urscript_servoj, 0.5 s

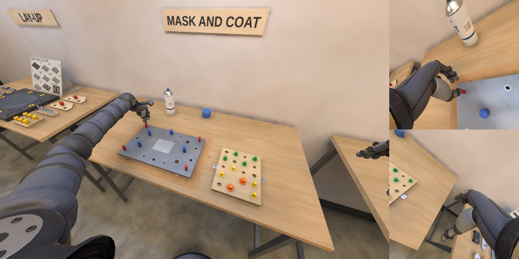R joints 94 86 -74 123 -101 77 -142, 462 -369 277, 0 0 -100, 100 0 0, 96, tips 15 -12 123, 21 106 124, 4 106 125, -13 107 122, -28 104 102. L joints 59 49 -47 53 54 -56 17, 685 525 76, 0 -1 -100, -95 -32 0, 20, tips 16 -29 125, 24 -64 125, 6 -64 125, -10 -40 66, -22 -39 60. Torso joints 734. Base. Head 18 41. Camera 132 27 593, 71 23 -66, 31 -95 0
servoj([1.6367, 1.5053, -1.2951, 2.1426, -1.7686, 1.3374, -2.4859]) # right
rq_move(0) # right
set_thumb([0.015, -0.012, 0.123]) # right
set_index([0.021, 0.106, 0.124]) # right
set_middle([0.004, 0.106, 0.125]) # right
set_ring([-0.013, 0.107, 0.122]) # right
set_little([-0.028, 0.104, 0.102]) # right
servoj([1.0374, 0.8576, -0.8254, 0.9176, 0.9382, -0.9851, 0.2935]) # left
rq_move(201) # left
set_thumb([0.016, -0.029, 0.125]) # left
set_index([0.024, -0.064, 0.125]) # left
set_middle([0.006, -0.064, 0.125]) # left
set_ring([-0.010, -0.040, 0.066]) # left
set_little([-0.022, -0.039, 0.060]) # left
set_torso([0.734])
set_base([0.000, 0.000, 0.0000])
set_head([0.3110, 0.7211])

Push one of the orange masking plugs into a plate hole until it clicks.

servoj([1.6338, 1.5062, -1.2975, 2.1436, -1.7717, 1.3334, -2.4849]) # right
servoj([0.9365, 0.9931, -0.8514, 1.4237, 0.8983, -1.1053, 0.5458]) # left
rq_move(186) # left
set_thumb([0.016, -0.026, 0.125]) # left
set_index([0.024, -0.067, 0.125]) # left
set_middle([0.006, -0.067, 0.125]) # left
set_ring([-0.010, -0.040, 0.065]) # left
set_little([-0.021, -0.039, 0.059]) # left
set_torso([0.735])
set_base([0.000, 0.000, -0.0002])
